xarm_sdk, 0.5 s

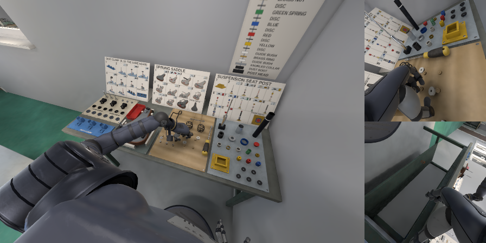R 229 -164 702, 95 -2 -30, -5 98 -22, 96, tips 15 -12 123, 21 106 124, 4 106 125, -13 107 122, -28 104 102. L 461 246 827, -1 -1 -100, -74 68 0, 18, tips 17 -24 107, 17 -70 108, 6 -43 74, -10 -40 66, -21 -39 60. Head 32 49. Camera 117 41 1448, 56 35 -75, 52 -85 0
right.set_servo_cartesian([229.4, -163.8, 702.2, -144.0, 68.4, -143.2])
right.set_gripper_position(850)
right.move_thumb(15.0, -12.1, 123.1)
right.move_index(21.1, 105.7, 124.2)
right.move_middle(4.0, 106.3, 125.3)
right.move_ring(-12.5, 106.7, 121.6)
right.move_little(-28.1, 104.4, 102.2)
left.set_servo_cartesian([461.5, 245.8, 826.8, -180.0, -1.0, -132.6])
left.set_gripper_position(157)
left.move_thumb(17.1, -23.9, 106.5)
left.move_index(17.2, -69.8, 107.8)
left.move_middle(6.2, -43.5, 73.9)
left.move_ring(-10.0, -39.9, 66.1)
left.move_little(-21.1, -39.4, 59.6)
head.move(31.6, 48.7)

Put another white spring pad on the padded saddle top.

right.set_servo_cartesian([229.4, -163.7, 702.2, -143.9, 68.4, -143.1])
right.move_thumb(14.9, -12.0, 123.1)
right.move_ring(-12.6, 106.7, 121.6)
left.set_servo_cartesian([470.3, 235.5, 816.7, -180.1, -0.1, -133.3])
left.set_gripper_position(158)
left.move_thumb(17.1, -23.7, 106.5)
left.move_index(17.2, -70.5, 107.8)
left.move_middle(6.2, -43.3, 73.7)
left.move_ring(-10.1, -39.8, 66.1)
left.move_little(-20.7, -39.5, 59.6)
